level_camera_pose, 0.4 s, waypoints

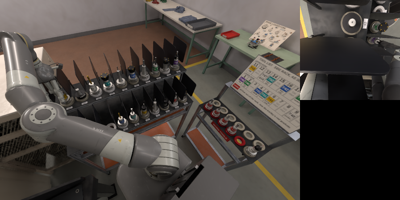R -546 527 486, 0 100 0, 44 0 -90, 24, tips 0 -24 175, 30 122 160, 0 22 178, -30 120 161. Base. Head -40 52. Camera 1845, 0 79 62, 100 0 0
R363632372500600500544500410024t500500500i500500500m500500500r500500500 B500500500 E500500

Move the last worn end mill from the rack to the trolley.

R363624372500600500544500410024t500499500i500504496r500505495
